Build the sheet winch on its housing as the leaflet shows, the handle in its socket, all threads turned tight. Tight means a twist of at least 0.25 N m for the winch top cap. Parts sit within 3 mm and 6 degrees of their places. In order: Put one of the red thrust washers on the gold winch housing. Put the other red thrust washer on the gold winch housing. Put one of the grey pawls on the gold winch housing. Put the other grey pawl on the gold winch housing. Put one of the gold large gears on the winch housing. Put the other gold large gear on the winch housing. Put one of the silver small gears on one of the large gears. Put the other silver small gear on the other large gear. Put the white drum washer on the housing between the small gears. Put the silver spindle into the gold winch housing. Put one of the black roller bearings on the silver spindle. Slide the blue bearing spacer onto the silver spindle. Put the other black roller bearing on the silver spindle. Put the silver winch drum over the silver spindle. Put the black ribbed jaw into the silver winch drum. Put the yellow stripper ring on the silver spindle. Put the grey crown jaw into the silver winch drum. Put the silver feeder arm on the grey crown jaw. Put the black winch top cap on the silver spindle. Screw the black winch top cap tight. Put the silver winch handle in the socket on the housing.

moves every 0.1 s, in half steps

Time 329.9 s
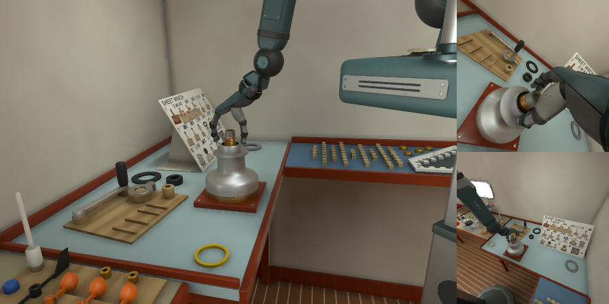C518 R504553462500600500413500549073t515504624i521590625m504592625e555417438

R481428507t500479496i500523495m500521496
R462440516499498497500t500483496m500520496
R430462530498498496500t500488496
R403496539498498496500
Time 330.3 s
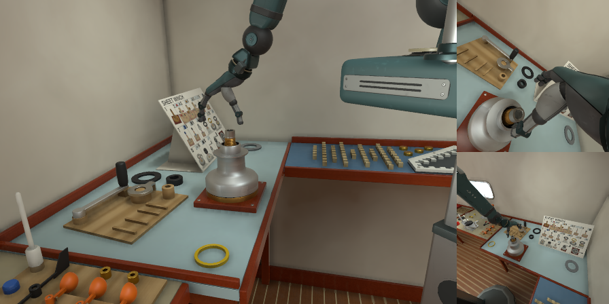C518 R496541466502600499413502549096t515484621i521612621m504612621e560411434

R391530543499498497500
R392556542500496500500t500499499
R396570539
R400578537501498503500
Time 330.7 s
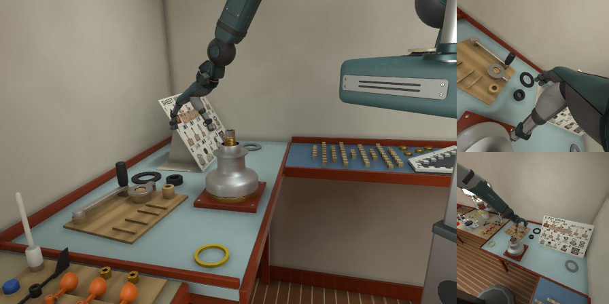C518 R473550475504600498412504547096t515481619i521613620m504613621e547427440

R402586533502498504500
R407592529504496505500
R410594527503496507500
R416596526503498507500
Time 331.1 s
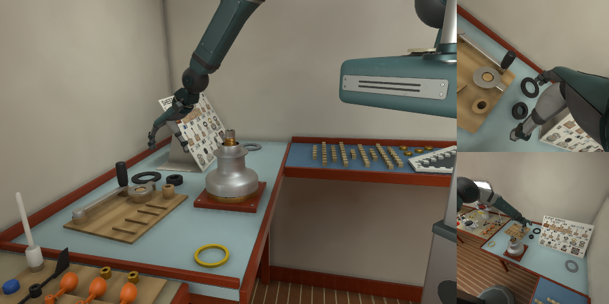C518 R454568481502600499411502545096t515481619i521613620m504613621e536452444

R421598522503498507500
R438586516503498507500
R461564509
R481536505
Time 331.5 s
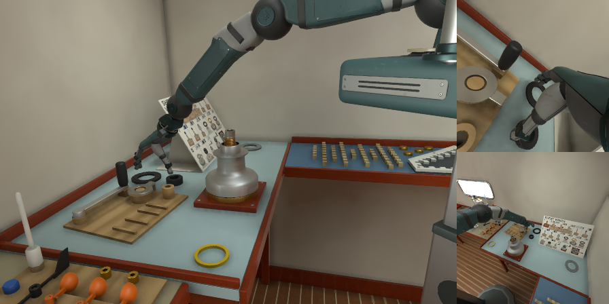C518 R440585485500600500410500544096t515481619i521613620m504613621e532480444

R492516502502500504500
hold
hold
hold
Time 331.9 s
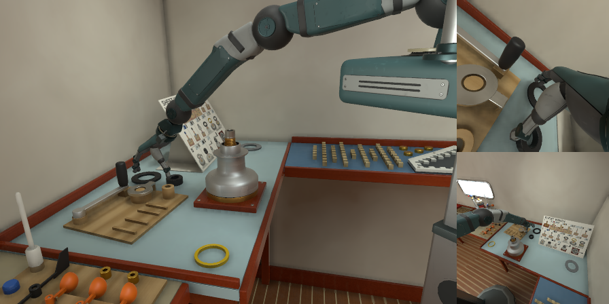C518 R439587485498600501410498543096t515481619i521613620m504613621e532484444

hold
hold
R499500502
hold
hold
